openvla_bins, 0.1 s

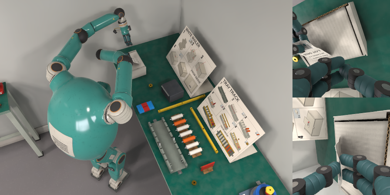R -118 -269 2026, 76 5 65, -51 68 53, 0, tips 0 -8 144, 12 5 146, -12 5 146. L -117 -386 2041, 26 72 64, 6 -67 74, 0, tips 0 6 145, 12 -4 146, -12 -3 146. Base. Camera 1614, -2 -59 -81

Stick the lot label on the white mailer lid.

126 131 131 128 128 128 0 128 128 128 128 128 128 128 128 128 136 135 127 128 127 126 0 128 128 128 128 128 128 128 128 128 128 128 128
